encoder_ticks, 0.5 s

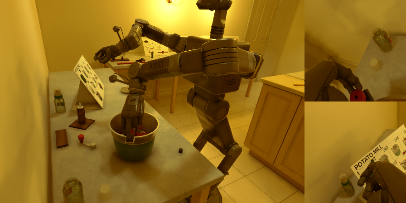R joints 120 57 -118 123 -137 86 -17, 526 -296 333, 74 20 -64, 25 -97 0, 27, tips 16 17 106, 16 76 107, 6 44 74, -10 40 66, -22 39 60. L joints 105 24 -116 96 -109 91 -55, 516 167 182, -1 1 -100, -59 -81 0, 21, tips 15 -28 124, 24 -64 126, 5 -65 125, -10 -43 56, -22 -42 51. Torso joints 378. Base. Camera 722 721 584, -43 -80 -43, -89 45 5
3410,2695,711,3449,486,3022,1851,27,16,17,106,16,76,107,6,44,74,-10,40,66,-22,39,60,3244,2326,726,3138,809,3078,1424,21,15,-28,124,24,-64,126,5,-65,125,-10,-43,56,-22,-42,51,378,0,0,2048

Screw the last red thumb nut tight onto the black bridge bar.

3410,2695,711,3449,486,3022,1851,28,16,17,106,17,77,107,6,44,74,-10,40,66,-21,39,60,3237,2327,723,3136,802,3073,1426,6,17,-42,120,23,-56,123,5,-59,123,-10,-43,55,-21,-41,52,378,0,0,2048
